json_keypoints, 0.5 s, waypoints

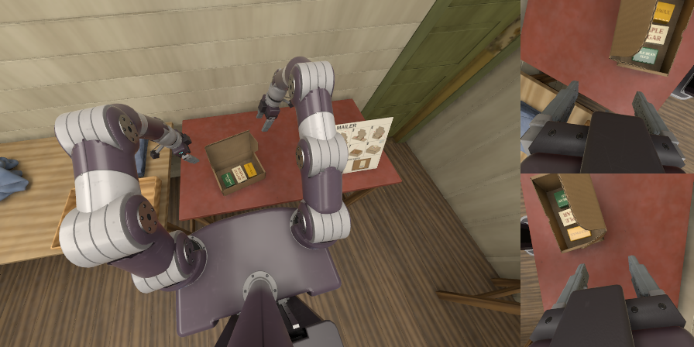R 576 -169 286, 7 31 -95, 99 8 10, 70. L 512 177 260, 24 -19 -95, -95 -23 -20, 94. Base. Camera 6 -16 907, 44 -11 -89, -24 -97 0
{"right": {"points": [567.7, -206.1, 400.1, 531.2, -172.5, 282.0, 620.5, -165.4, 290.7]}, "left": {"points": [483.0, 200.0, 374.6, 457.5, 164.0, 249.3, 566.3, 189.9, 271.6]}, "base": [0.0, 0.0, 0.000]}

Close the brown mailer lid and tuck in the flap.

{"right": {"points": [545.5, -229.4, 301.0, 497.9, -185.3, 190.5, 586.7, -171.6, 194.3]}, "left": {"points": [526.6, 122.7, 446.3, 510.6, 105.5, 315.5, 616.9, 129.4, 349.1]}, "base": [0.0, -0.1, 0.000]}
